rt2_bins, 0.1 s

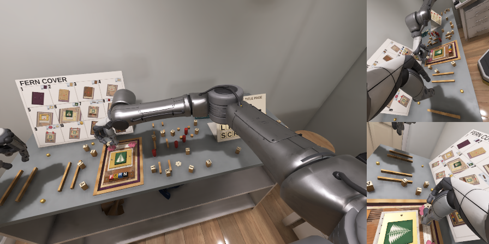R 612 203 46, -15 6 -99, 48 87 -2, 7, tips 17 34 122, 18 67 124, 7 48 70, -11 45 62. L 500 422 152, 0 0 -100, -50 87 0, 11, tips 15 -31 134, 17 -69 136, 7 -47 80, -11 -44 71. Base. Head -13 41. Camera 137 -15 539, 73 -17 -66, -23 -97 0

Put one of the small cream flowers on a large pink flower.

0 128 128 126 128 128 128 255 128 128 128 128 128 128 128 128 128 128 128 128 128 128 128 128 128 128 228 128 128 128 128 128 128 128 128 128 128 128 128 128 128 128 128 128
